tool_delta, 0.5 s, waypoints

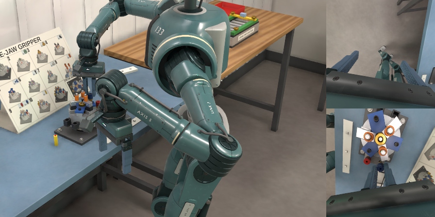R -252 819 1591, 0 100 0, -100 0 9, 18. L -107 707 1012, 1 100 1, -58 0 82, 110. Base. Camera 945, 1 48 88, 100 -3 0

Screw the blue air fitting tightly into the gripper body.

R499499512500500500496 L500500500499500501500 B499500500
